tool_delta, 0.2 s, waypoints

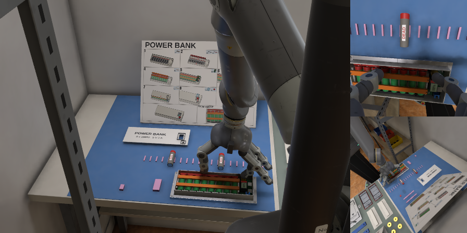R 106 809 876, -10 99 2, 98 10 -16, 95, tips 0 -62 176, 30 124 157, 0 56 175, -30 124 157. Base. Camera 860, -3 57 82, 100 5 0

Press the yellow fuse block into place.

R500499515507499499506t500501500i500500500m500506506r500500500 B500500500
